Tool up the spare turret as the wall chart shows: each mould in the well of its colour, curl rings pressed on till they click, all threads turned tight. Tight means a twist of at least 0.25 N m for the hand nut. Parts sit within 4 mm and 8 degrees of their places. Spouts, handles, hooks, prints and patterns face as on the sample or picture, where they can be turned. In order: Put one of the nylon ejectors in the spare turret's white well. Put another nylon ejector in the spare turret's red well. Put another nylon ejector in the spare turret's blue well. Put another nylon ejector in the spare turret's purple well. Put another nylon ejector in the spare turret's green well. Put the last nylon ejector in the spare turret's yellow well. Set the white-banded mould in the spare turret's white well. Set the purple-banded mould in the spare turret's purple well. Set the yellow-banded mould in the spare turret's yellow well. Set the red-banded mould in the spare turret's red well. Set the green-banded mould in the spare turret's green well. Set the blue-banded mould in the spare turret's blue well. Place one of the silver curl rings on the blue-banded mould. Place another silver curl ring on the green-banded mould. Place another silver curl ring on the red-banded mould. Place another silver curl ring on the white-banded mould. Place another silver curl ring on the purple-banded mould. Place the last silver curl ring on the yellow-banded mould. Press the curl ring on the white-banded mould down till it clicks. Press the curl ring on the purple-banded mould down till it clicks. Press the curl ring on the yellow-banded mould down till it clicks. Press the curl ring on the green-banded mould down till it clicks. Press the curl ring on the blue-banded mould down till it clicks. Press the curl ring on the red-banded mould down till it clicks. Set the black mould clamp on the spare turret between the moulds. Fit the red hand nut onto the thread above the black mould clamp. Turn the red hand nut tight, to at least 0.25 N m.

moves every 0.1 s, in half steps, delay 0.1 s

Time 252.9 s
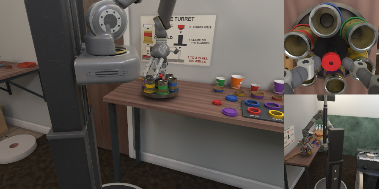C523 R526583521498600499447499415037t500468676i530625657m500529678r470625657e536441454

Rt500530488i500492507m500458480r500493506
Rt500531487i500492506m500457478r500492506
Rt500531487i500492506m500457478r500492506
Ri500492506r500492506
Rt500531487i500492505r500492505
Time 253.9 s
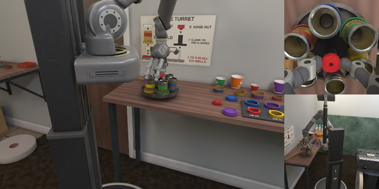C523 R526583521498600499447499415029t500472675i530603672m500524676r470603673e537441454

hold
Ri500515490r500517490
Ri500518489r500518489
Ri500517488r500517489
Ri500515488r500516487
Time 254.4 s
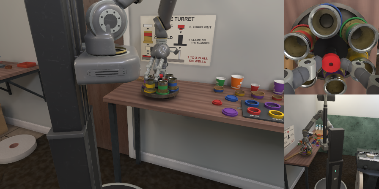C523 R526583521498600499447499415029t500472675i530611668m500524676r470610668e537441454

Ri500507494
hold
Ri500505495
hold
hold
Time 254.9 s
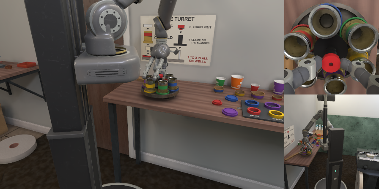C523 R526583521498600499447499415029t500472675i530624658m500524676r470626655e537441454

R499498497500538500500
R499498497500578500500e469480515
R499498497500598500500e451470525
R501498498500604500500
R501498498500608500500
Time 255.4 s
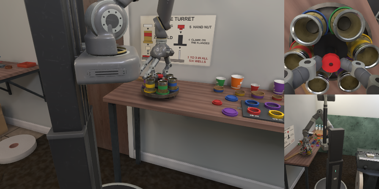C523 R526583521498600500409499459029t500472675i530622659m500524676r470626655e531438457

R501498498500610500500
R501498498500608500500
R501498498500608500500
R501498498500610500500
R501498498500612500500
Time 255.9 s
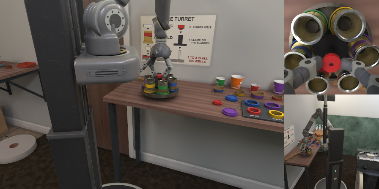C523 R526583521499600502419498558029t500473675i530622659m500525677r470626655e521433462

R501498498500614500500
R501498498500614500500
R501498496500614500500
R501498496500612500500
R501498496500612500500
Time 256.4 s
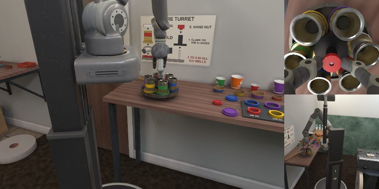C523 R526583521501600502514498599029t500473675i530622659m500525677r470626655e510431468

R501498496500614500500
R503498497500614500500
R503498497500614500500
R501498496500614500500
R501498496500614500500
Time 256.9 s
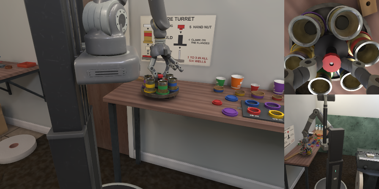C523 R526584521502600500594498533029t500473675i530622659m500525677r470626655e500430474

R501498496500612500500e453506524
R502498494500612500500
R502498494500614500500
R502498494499614502500
R502498494499614502500
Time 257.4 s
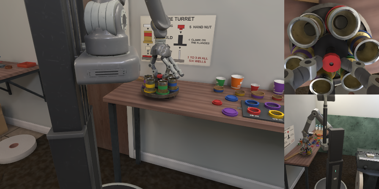C523 R526584521501600499573499431029t500473675i530622659m500525677r470626655e488432480

R502498494500614500500
R499498496500612500500
R499498496500612500500
R501498496500614500500
R499498496500614500500
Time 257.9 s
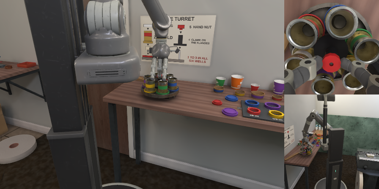C523 R526584521499600499473499404029t500472675i530622659m500525677r470626655e477436486

R499498496500606500500
R501498496500594500500
R501498496500562500500
R501498496501524498500
hold
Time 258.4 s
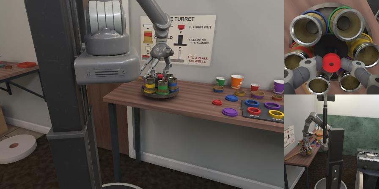C523 R526584521498600500412498453029t500473675i530622659m500525677r470626655e467441491

hold
R501496496t500520493i500504497m500470488
R501494496500498500500t500505499i500501499m500492498
R501494496500488500500t500499500i500499500m500501500
R501494496500472500500t500498500i500498502m500502500
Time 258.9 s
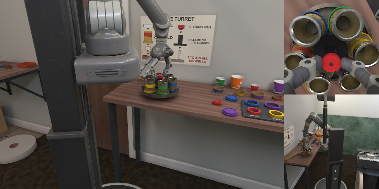C523 R526583521498600500412499452031t500471676i530623658m500526678r470626655e467441491

R501496498500446500500t500497499i500500501m500502499
R500498500500422500500t500496499m500504499
R498500499500404500500t500495499i500501499m500505500r500499501
R500498500500394500500t500496500m500504501
R500498500500388500500t500498501
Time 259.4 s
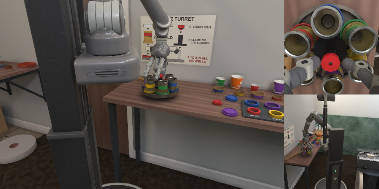C523 R526583520499600499462499408042t500466675i530622659m500531677r470626656e474437488

R500500500500388500500i500503498
R500500500500390500500i500503497
R500500500500390500500i500502498r500500501
R500498500500388500500
R500500500500388500500
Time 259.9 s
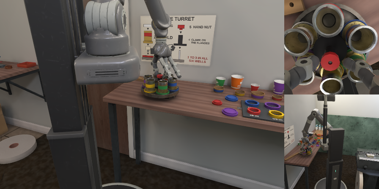C523 R526583520500600498563499423045t500464676i530624657m500532678r470626656e485433482

R500500500500390500500
R500500500500390500500
R498498499500390500500
R499500497500390500500
R500500500500390500500
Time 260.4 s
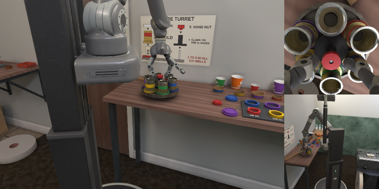C523 R526583521502600500598499519045t500464676i530625657m500532678r470625657e495430476

R500500500498390499500
R501500498498390499500
R499500497500390500500
R501500498500390500500
R500500500500388500500
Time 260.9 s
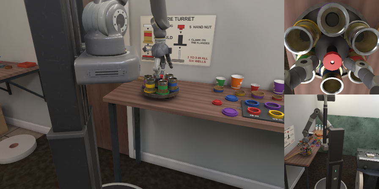C523 R526583520502600501530498595045t500464676i530625657m500532678r470625657e505430470

R500500500500388500500
R500500500500390500500
R500500500498390499500
R500500500498390499500
R500500500500390500500
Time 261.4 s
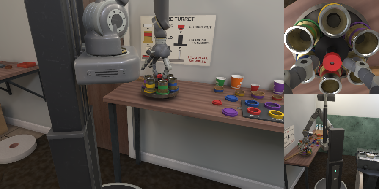C523 R526583521500600502430499571045t500464676i530625657m500532678r470625657e516432464

R501500498500390500500
R501500498500392500500
R500500500500394500500
R500500500498394499500
R500500500498394499500e525514490
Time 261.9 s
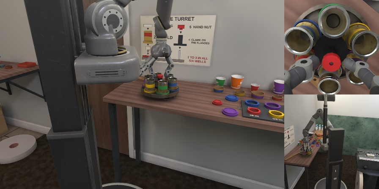C523 R526583520499600501403499475045t500464676i530625657m500532678r470625657e527436458

R498500499500400500500
R500500500500412500500
R500500500500444500500
R500500500500480500500
hold
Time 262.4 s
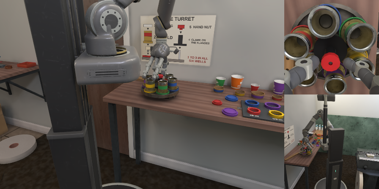C523 R526583520498600499446499416045t500464676i530625657m500532678r470625657e533439455

hold
R500502500t500503500m500498500
R499504502500500500500t500511500m500489500
R499504502t500504499i500499501m500495499r500499501
Rt500514496i500495505m500480494r500496504
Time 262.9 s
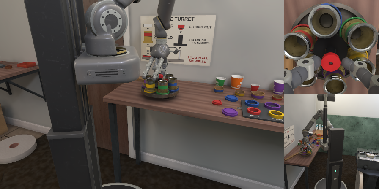C523 R526583521499600499447499416034t500469676i530625657m500527678r470625657e534440456

Rt500523491i500493506m500466485r500493506
Rt500531487i500493506m500457477r500491507
Rt500530487i500492506m500458478r500491507
Rt500531486i500492506m500457477r500494504
Rt500531487i500509492r500507495
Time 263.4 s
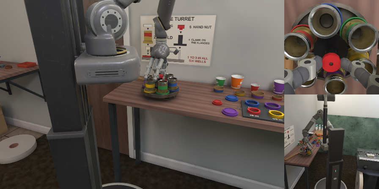C523 R526583521499600499446499416029t500472675i530615665m500524677r470610669e534440456

Ri500513489r500507495
hold
Rr500507495
Rr500507494
hold
Rr500506494
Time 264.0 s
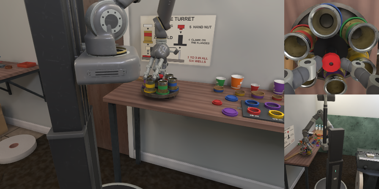C523 R526583521499600499446499416029t500472675i530626655m500524677r470618663e534440456

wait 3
R500498500500538500500
R500498500500576500500
R501498498500596500500
R501498498502604501500
R501498498502608501500
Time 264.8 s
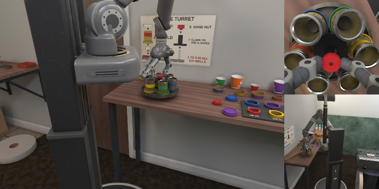C523 R526584521498600500409498459029t500472675i530626655m500524677r470618663e530438458

R501498498500608500500
R500498500500608500500
R501498498500608500500
R501498498500610500500
R501498498500612500500
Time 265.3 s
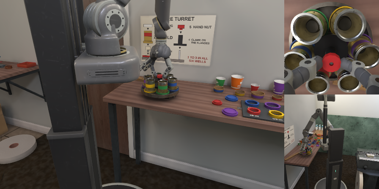C523 R526584521499600502419498558029t500473675i530626655m500525677r470618663e521434462

R501498498500612500500
R501498498500614500500
R501498498500614500500
R501498498500612500500
R501498498502612501500
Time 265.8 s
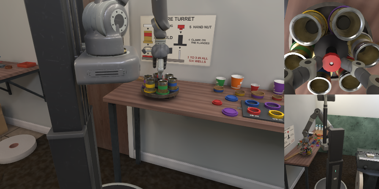C523 R526584521501600501514499599029t500473675i530626655m500525677r470618663e510431468

R501498498502614501500
R501498498500614500500
R501498498500612500500
R501498498500612500500
R501498498500614500500e455504526
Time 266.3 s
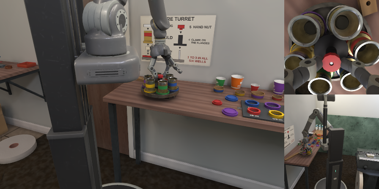C523 R526584521502600500594498533029t500473675i530626655m500525677r470618663e500431474

R501498498500614500500
R501498498500612500500
R501498498500612500500
R501498498500612500500
R501498498500612500500
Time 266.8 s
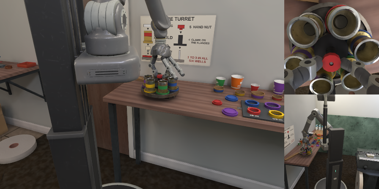C523 R526584521500600498573499431029t500472675i530626655m500524677r470618663e488432481

R501498498500614500500
R501498496500612500500
R501500496500612500500
R501498498500612500500
R501498496500612500500
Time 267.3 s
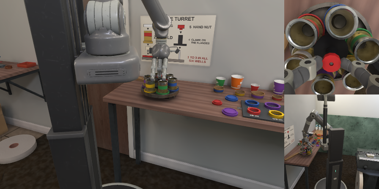C523 R526584521498600499472498404029t500473675i530626655m500524677r470618663e478436487

R501500496501606498500
R501498498501594498500
R501498498500562500500
R501498498500524500500
hold
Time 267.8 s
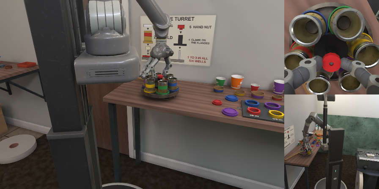C523 R526584521498600500411499454029t500473675i530626655m500525677r470618663e467442492

hold
Rt500520492m500470487r500504496
R501496496500496500500t500505499m500492498r500501499
R501494496500488500500t500499500m500501500r500501500
R501494498500474500500t500498500m500502500
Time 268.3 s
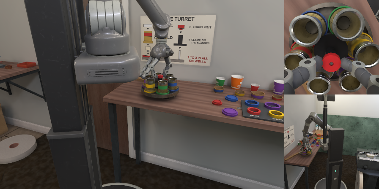C523 R526584521498600500412499452031t500471675i530626655m500526677r470616664e467441492

R501496498500448500500t500497500m500502500
R500498500500424500500t500496500m500504500
R500500500500406500500t500495500i500499501m500504500r500504497
R500500500500396500500t500497500m500504500r500505496
R500498500500392500500r500505496
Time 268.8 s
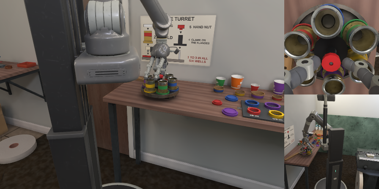C523 R526583521499600499460499408042t500466676i530626656m500531678r470621661e474437488

R500498500500392500500i500499501
R498500499500392500500
R498500499500392500500r500501499
R500500500500392500500
R500498500500392500500
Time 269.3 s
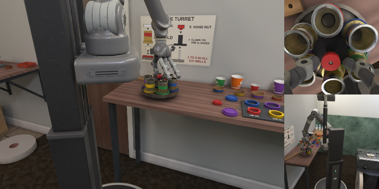C523 R526583521500600498560499420044t500465676i530625657m500533678r470624658e485433482

R500500500500394500500
R500500500500394500500
R500498500500392500500
R501498498500392500500
R501500498500392500500
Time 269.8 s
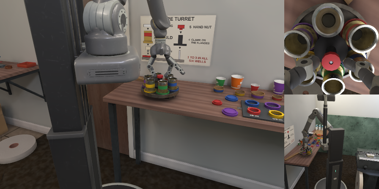C523 R526583521502600500599499512044t500465676i530625657m500533678r470625657e495431477

R498500499498394499500
R498500499498404499500
R500500500500418500500
R501500498500452500500
R501500498500486500500
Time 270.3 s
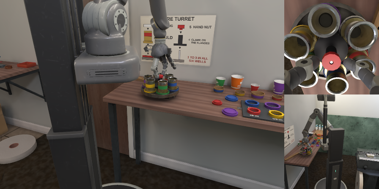C523 R526583521502600501553498585044t500465676i530625657m500533678r470625657e504430472

hold
hold
R500502500t500504500m500497500
R499504502t500511500m500489500
Rt500511500m500489500
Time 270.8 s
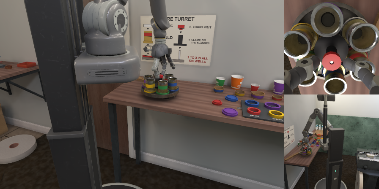C523 R526583521502600501551498586041t500467676i530625657m500531678r470625657e504430471

R500502500t500507498i500497502m500489497r500498502
Rt500516494i500494505m500475490r500495504
Rt500527488i500493506m500460479r500493506
Rt500529487i500492506m500457477r500492506
Rt500531486i500492506m500455476r500492506
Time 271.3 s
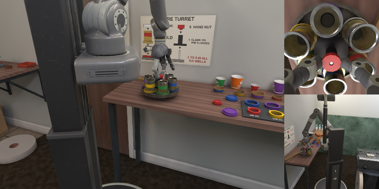C523 R526584521502600501551498586029t500472675i530619662m500525677r470619662e504431472

Ri500508493r500509492
Ri500512490
hold
hold
Rr500501499
